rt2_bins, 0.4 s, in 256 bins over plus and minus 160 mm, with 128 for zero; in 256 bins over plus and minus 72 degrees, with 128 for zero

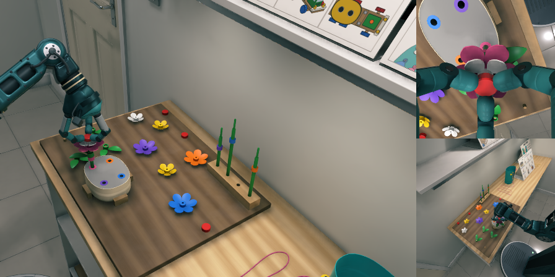R 374 -9 975, 1 0 -100, -54 84 -1, 18, tips 0 -17 135, 15 9 135, -15 9 136. Base. Camera 119 -850 1634, 49 62 -61, 82 -58 7

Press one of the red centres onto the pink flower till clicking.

0 130 126 130 130 130 122 249 128 128 128 128 128 128 128 128 128 128 128 128
